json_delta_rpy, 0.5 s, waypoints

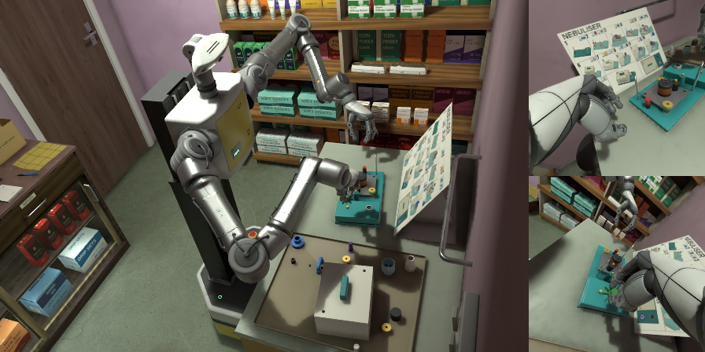R 520 -61 135, -1 2 -100, 11 99 2, 8, tips 17 39 134, 26 63 135, 7 62 135, -11 47 60. L 487 293 108, 3 -37 -93, -98 18 -10, 32, tips 15 -27 134, 26 -75 135, 7 -75 135, -11 -44 71. Base. Camera 832 -1061 1168, -39 65 -65, 91 37 -18

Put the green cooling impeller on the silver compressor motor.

{"right": {"position": {"x": 5.9, "y": 120.7, "z": 20.7}, "rotation": {"roll": 0.2, "pitch": 0.0, "yaw": 1.2}, "grip": 0.00, "thumb": {"thumb_x": 0.0, "thumb_y": 11.2, "thumb_z": -4.0}, "index": {"index_x": -1.0, "index_y": -6.0, "index_z": -2.0}, "middle": {"middle_x": 0.0, "middle_y": -5.0, "middle_z": -2.0}, "ring": {"ring_x": 0.0, "ring_y": 0.1, "ring_z": 0.0}}, "left": {"position": {"x": 0.0, "y": 0.3, "z": 0.0}, "thumb": {"thumb_x": -0.4, "thumb_y": 0.2, "thumb_z": 0.2}, "ring": {"ring_x": 0.0, "ring_y": 0.0, "ring_z": 0.1}}}
